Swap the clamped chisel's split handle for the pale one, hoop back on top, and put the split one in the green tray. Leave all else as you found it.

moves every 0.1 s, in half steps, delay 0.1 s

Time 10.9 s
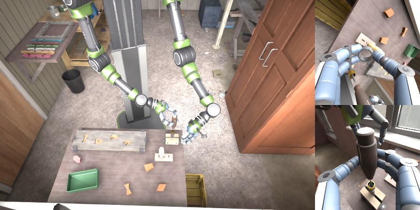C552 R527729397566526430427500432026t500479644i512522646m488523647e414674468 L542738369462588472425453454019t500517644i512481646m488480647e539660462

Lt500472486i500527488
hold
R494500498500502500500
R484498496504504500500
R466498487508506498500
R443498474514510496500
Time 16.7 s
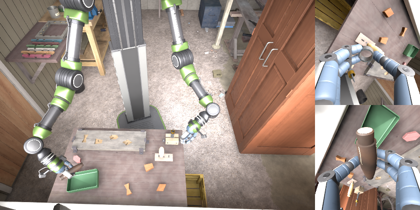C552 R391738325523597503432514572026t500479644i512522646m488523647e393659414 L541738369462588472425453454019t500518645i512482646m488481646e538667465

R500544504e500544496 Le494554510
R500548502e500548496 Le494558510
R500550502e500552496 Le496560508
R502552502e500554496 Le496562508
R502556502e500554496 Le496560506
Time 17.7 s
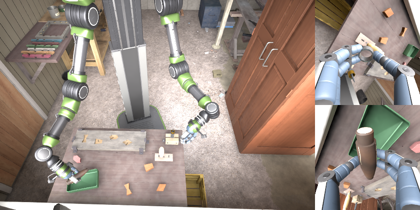C552 R391760325523597503432514572026t500479644i512521646m488522646e392680414 L541738369462588472425453454019t500518645i512482646m488481646e535691469

R500554502e500554496 Le502554496
R502554504e500554496 Le502554494
R502552502e500554498 Le502552494
R502548502e502556498 Le504552492
R500544502e500552498 Le504548492
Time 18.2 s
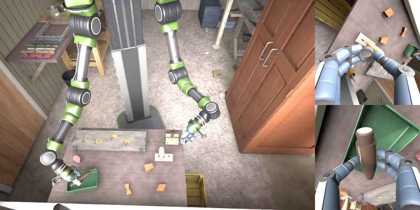C552 R391772325523597503432514572026t500479644i512521646m488522646e392692414 L541738369462588472425453454019t500518645i512482646m488481646e535703469

R500540502e500546498 Le504542492
R500536502e500538498 Le504536492
R502532504e500532496 Le504530492
R502528504e500526496 Le504526492
R502522504e500520494 L502500502
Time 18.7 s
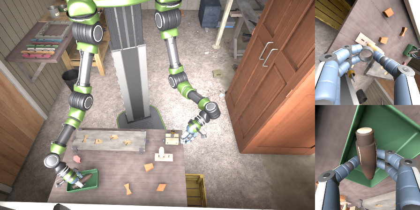C552 R391781325523597503432514572026t500479644i512521646m488522646e393701414 L541738369462588472425453454019t500518645i512482646m488481646e536712468

R500516502e500514494
R500510502e500508494
Re500504494
hold
hold
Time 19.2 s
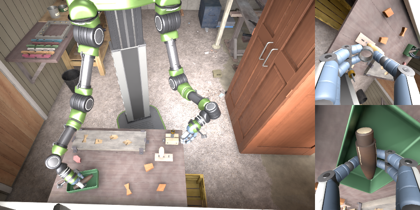C552 R391784325523597503432514572026t500479644i512521646m488522646e393705414 L541738369462588472425453454019t500518645i512482646m488481646e536715468

hold
R502508504t500518494i500483494m500482494
R502506504t500503499i500497499m500497499
R502504504t500499500i500501500m500501500
R502500504t500498499i500503500m500503500
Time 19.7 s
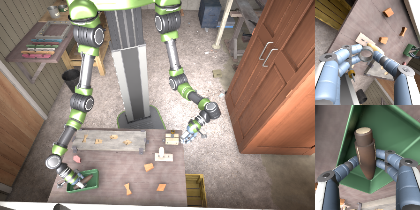C552 R391784325523597503432514572028t500477645i512521646m488522646e393705414 L541738369462588472425453454019t500518645i512482646m488481646e536715467

R502488504t500498500i500505501m500504500
R502472504t500497500i500507501m500505500
R502444504t500495500i500508501
R506420504i500504500 L500498504
R522414511496496504500t500498500
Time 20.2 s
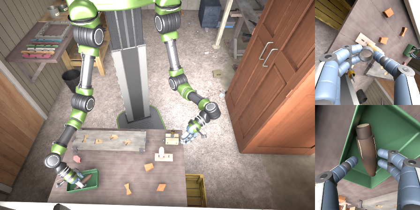C552 R391779325523597503432514572040t500472645i512528646m488528646e393706416 L541738369462588472425453454019t500518645i512482646m488481646e536715468

R547422519492492506500t500499501
R583438532488484508500
R613448543484480510500
R639454552484474512500
R650456558486472512500
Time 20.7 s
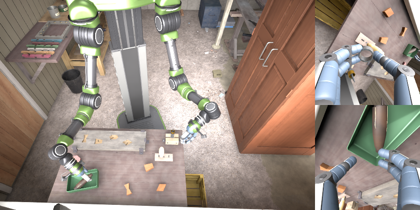C552 R405765329518598497426515565042t500470646i512529646m488529646e400714425 L541738369462588472425453454019t500518645i512482646m488481646e536715468

R656458561488470510500
R656460559490468510500
R658464559492468508500
R658466559496468508500
R658468559498466508500
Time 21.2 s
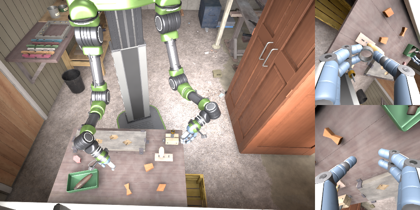C552 R436758340511599492413514547042t500470646i512529646m488529646e411720438 L541738369462588472425453454019t500518645i512482646m488481646e536715468

R658468559498466508500
R658470559500466508500
R658472559500466506500
R658472559502468508500
R660474559504468508500
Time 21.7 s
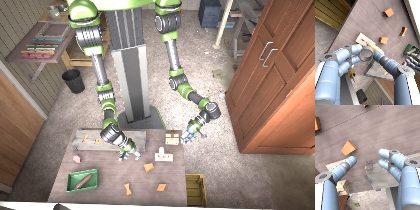C552 R468752352507600494403508525042t500470646i512529646m488529646e420720440 L541738369462588472425453454019t500518645i512482646m488481646e536715468

R658478559506468510500
R654480556506470510500
R641484552506474510500
R619486545506478510500
R587490535506484508500
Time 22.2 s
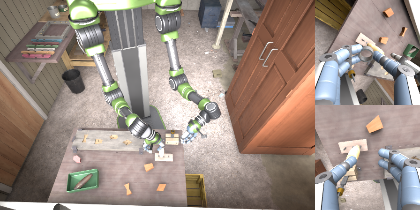C552 R499748363500600498400500504042t500470646i512529646m488529646e434716435 L541738369462588472425453454019t500518645i512482646m488481646e536715468

R559492524504488506500
R532494513
hold
Lt500473487i500527487m500528486
hold
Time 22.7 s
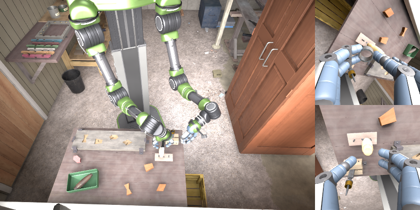C552 R509747366496600500400496498042t500470646i512529646m488529646e442712432 L541738369462588472425453454019t500518645i512482646m488481646e536715468

hold
R498510500t500505500i500496500m500495500
R498520500
R498540500t500505500
R498554502t500505500i500496500m500495500
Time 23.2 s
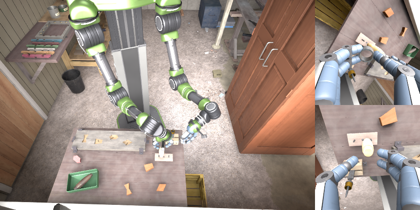C552 R509749366496600500400496498035t500474646i512526646m488525646e441712432 L541738369462588472425453454019t500518645i512482646m488481646e536715468

R498554502502502498500t500505500i500496500m500496500
R498542502t500505500i500496500m500496500
R498524500t500505500i500496500m500496500
R498512502500500500500t500505500i500496500m500496500
Rt500505500i500496500m500496500
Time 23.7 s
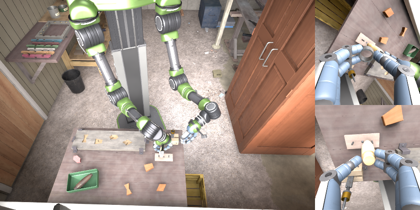C552 R509757366497600501400497498023t500481646i512521646m488519646e440713433 L541738369462588472425453454019t500518645i512482646m488481646e536715468

Rt500505500i500496500m500496500
Rt500501500i500496500m500500501
R498496502t500501500i500501501m500499500
R498486500t500513494i500492497m500490496
R500470500t500524488i500483493m500481492
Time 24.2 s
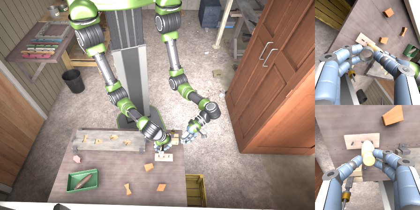C552 R509758366497600501400497498018t500483646i512518647m488518647e440713433 L541738369462588472425453454019t500518645i512482646m488481646e536715468

R500438500i500482493m500481492
R500408504i500482493m500480492
R506382514t500521490i500480492m500479491
R515368530500498502500t500524487i500478490m500476489
R530370553500498504500t500527485i500475488m500474487
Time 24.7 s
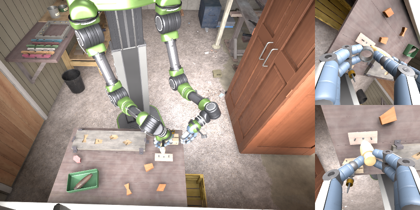C552 R510743367497600500400497498013t500487644i512518646m488517647e442712431 L541738369462588472425453454019t500518645i512482646m488481646e536715468

R544378573500498506500t500528483i500476489m500475488
R553394590500498508500
R559408600500498508500
R561434604500498508500
R559458602500498506500
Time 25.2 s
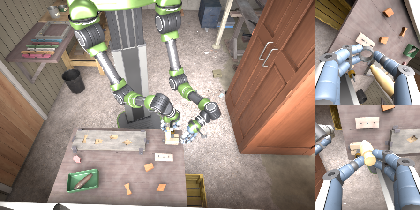C552 R520721382492600500400492497012t500488643i512518647m488517647e451708432 L541738369462588472425453454019t500518645i512482646m488481646e536715468

R548480583
R534492559
R517498533
R506500516502500500500
R500500506 Lt500472486m500526487
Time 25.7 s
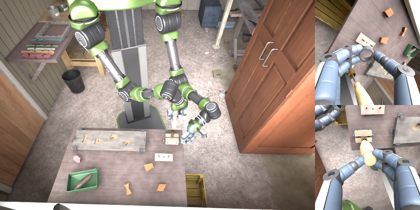C552 R528717396490600500401490496012t500488643i512518647m488517647e457707437 L541738369462588472425453454019t500518645i512482646m488481646e536715468

hold
hold
R498504500500500504500
R500510500502500508500
R500516500
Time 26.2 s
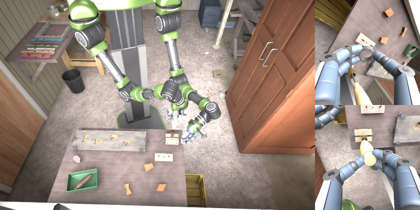C552 R528718396489599500401489496012t500488643i512518647m488517647e457707437 L541738369462588472425453454019t500518645i512482646m488481646e536715468

R500522500
R498528500502500502500
R498538502
R496544502
R496556502
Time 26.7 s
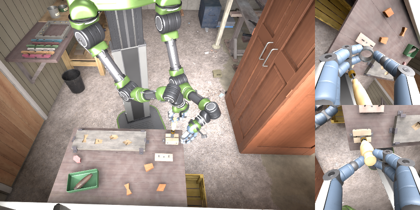C552 R529722396486599502401486496012t500489643i512518647m488517647e458707437 L541738369462588472425453454019t500518645i512482646m488481646e536715468

R496566502
R494574502
R494570502
R492562502
R492548502
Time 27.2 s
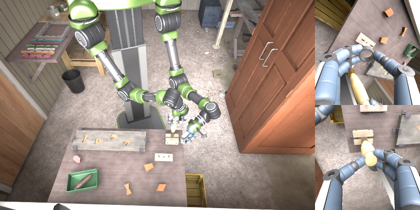C552 R529730396486599501401486496012t500490642i512520647m488519647e455709439 L541738369462588472425453454019t500518645i512482646m488481646e536715467

hold
R492516502
R494504502t500524487i500472488
R494502500
hold
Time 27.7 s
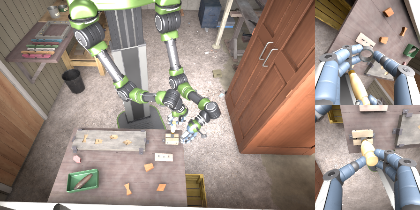C552 R529732396486599502401486496012t500491641i512521647m488519647e455709439 L541738369462588472425453454019t500518645i512482646m488481646e536715467

hold
hold
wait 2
R496500502t500513494i500485495m500485495
R496496502t500499500i500499500m500499500
R496486502t500498500i500501500m500502500
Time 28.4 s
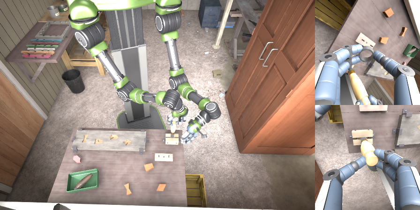C552 R529732396486599502401486496013t500491641i512521647m488520647e455710439 L541738369462588472425453454019t500518645i512482646m488481646e536715468

R496474500t500497500i500503500m500503500
R494458498498500498500t500498500i500504500m500504500
R488448492498502494500t500490501i500508499m500508499
R473460479498506486500t500479503i500514499m500514499 L496494506502496498500
R457478463499510476500t500471503i500521499m500520499 L492488510504494494500
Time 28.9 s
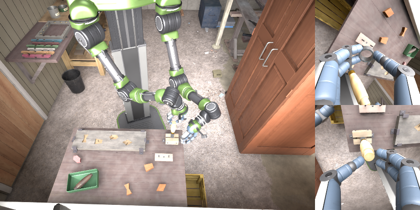C552 R528726395487599501401487496026t500483642i512527647m488526647e455709439 L541738369462588472425453454019t500518645i512482646m488481646e536715468

R434498442497516464500t500471503i500522500m500523500 L485476518510486490500
R418508426495520454500t500480501i500515500 L479464525516480484500
R408516415493524448500t500489500m500509500 L471452537523472479500
R406518413494524446500 L465442547529466475500
R414518422493522450500t500498500 L462438553533462473500
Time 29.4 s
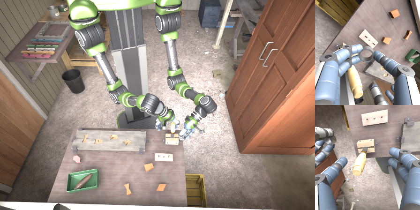C552 R515726382515599499401515508082t500451646i512549647m488549647e441716439 L539732374473594477427465441019t500518645i512482646m488481646e533717470

R428514434493518458500 L462438557535460471500
R447510452495514470500 L460450561535458471500
R465506469497510480500 L458464565533460473500
R480502483 L456484567529466477500
L460500565523474481500
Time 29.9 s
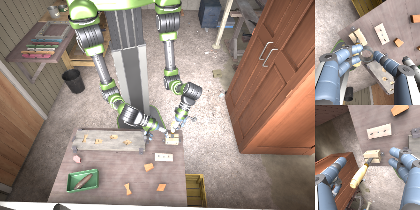C552 R503728370538592493410539518084t500449646i512550647m488549647e427721445 L531722386496600496443494418019t500518645i512482646m488481646e526718470

L468510553514484488500t500471486m500526489
R500500502 L477514539
L487510522
L494506512
R500500502500500498500
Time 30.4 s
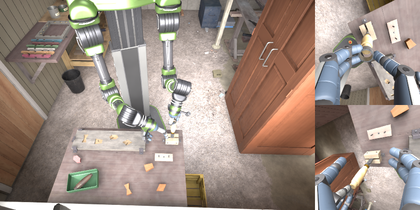C552 R503728370539592492410540518084t500449646i512550647m488549647e426721445 L526724395503600504451505413019t500518645i512482646m488481646e521720475

hold
R498498502
hold
L500500502
L500506502502500500500
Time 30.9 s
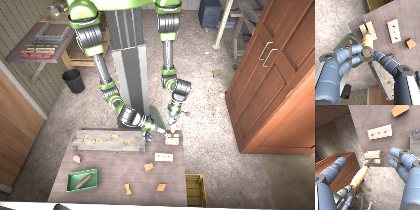C552 R503728370540591492411541518084t500449646i512550647m488549647e426721445 L526724395503600504451505413019t500518645i512482646m488481646e521720476

L500510502
L500514502502500502500
L500516502
L500516502
L500514504
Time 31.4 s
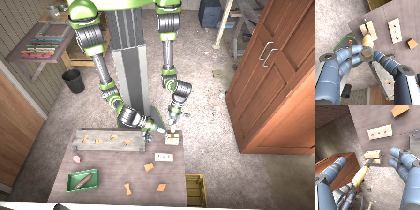C552 R503728370540591492411541518084t500449646i512550647m488549647e426721445 L526727395502600505451505413019t500518645i512482646m488481646e521721476

L498512502
hold
hold
L500504502
hold
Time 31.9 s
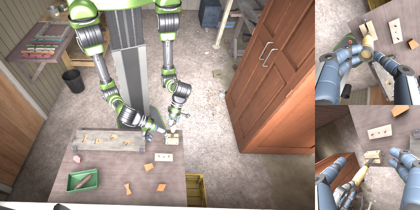C552 R503728370540591492411541518084t500449646i512550647m488549647e426721445 L526728395502600505451505413019t500518645i512482646m488481646e521721477

hold
L500500502t500485494i500514495m500514495
L500496502t500499500i500501500m500501500
L498488502t500501500i500499500m500499500
L498476502498498500500t500502500i500497500m500497500
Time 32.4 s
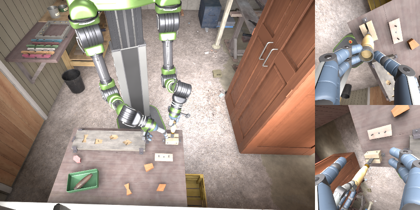C552 R503728370540591492411541518084t500449646i512550647m488549647e426721445 L526728395502600505451505413022t500520645i512481646m488480646e521721477

L498468504
L498464504
L498474504498500500500t500501500m500501500
Lt500502500m500500501
Li500499500
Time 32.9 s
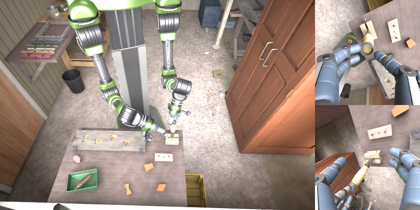C552 R503728370540591492411541518084t500449646i512550647m488549647e426721445 L526723395502600504452504413026t500521645i512479646m488478646e521720475

hold
Li500499501
hold
Lt500491501i500509501m500509500
Lt500491500
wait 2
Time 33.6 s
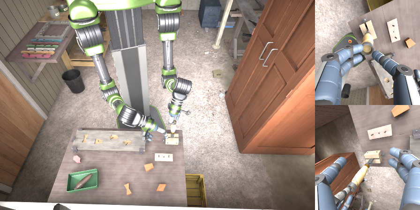C552 R503728370540591492411541518084t500449646i512550647m488549647e426721445 L526723395502600503452504413014t500516646i512485647m488485647e521720475

Lt500499500
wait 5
L500506504
L500512504
L500522504
L500528504
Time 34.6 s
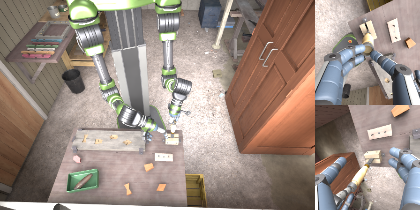C552 R503728370540591492411541518084t500449646i512550647m488549647e426721445 L526724395502600504452504413010t500514645i512487647m488487647e521721476

L500532504
L500536504i500500499
L502534504m500501499
L504528504i500499500
L504528504i500498501m500499501
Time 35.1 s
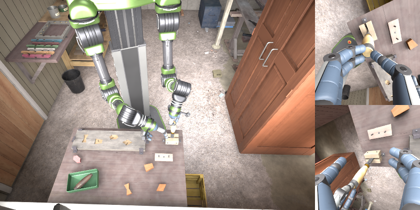C552 R503728370540591492411541518084t500449646i512550647m488549647e426721445 L526728396502600503452503413009t500514645i512488645m488488645e521721478

Lt500499501i500496503m500498503
Li500495504m500497504
hold
hold
Lt500500499i500498501m500499501
L502524504t500500499i500499501
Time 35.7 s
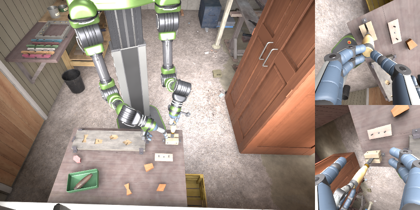C552 R502728370540591492411541518084t500449646i512550647m488549647e426721445 L527728396502600503452503413009t500514645i512488646m488488646e521721478

L502516504t500499500i500499500m500500501
L502498504t500501501i500498501m500498501
L502476504t500503501i500496501m500496501
L508460510494500504500t500505500i500495500m500495500
L515446518484500506500t500509500i500491500m500491500
L525450529474502511500t500515499i500484500m500484500
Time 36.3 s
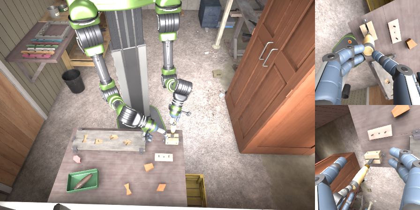C552 R503728369540591492411541518084t500449646i512550647m488549647e426721445 L527724396501600502452502413016t500518646i512485646m488485646e521721477

L533458537468502513500t500521500i500477501m500477501
L537468539466502515500t500525500i500473501m500473501
L537474537466500515500t500527500i500471500m500471500
L531480531470500513500t500522499i500477499m500478499
L523484525476500509500t500514499i500486499m500486499
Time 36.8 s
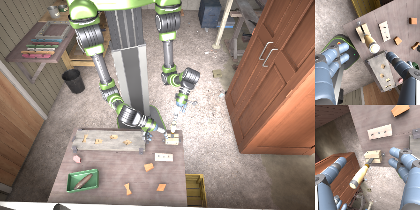C552 R503728370540591492411541518084t500449646i512550647m488549647e426721445 L534717402492598480452479415081t500550646i512452647m488452647e523723487

L514488516484500506500
L506492508492500504500t500502500
L502498504
hold
hold
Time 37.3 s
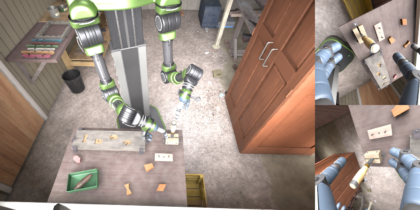C552 R503728370540591492411541518084t500449646i512550647m488549647e426721445 L536715404488595471453469417100t500559645i512442647m488442647e522724493

hold
hold
hold
hold
hold
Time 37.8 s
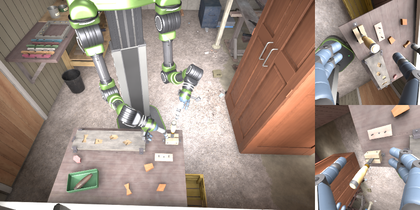C552 R503728370540591492411541518084t500449646i512550647m488549647e426721445 L537715404488595471453469417100t500559645i512442647m488442647e522724493

hold
hold
hold
hold
hold
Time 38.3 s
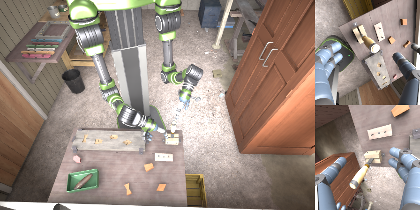C552 R503728370540591492411541518084t500449646i512550647m488549647e426721445 L537715404488595471453469417100t500559645i512442647m488442647e522724493

done
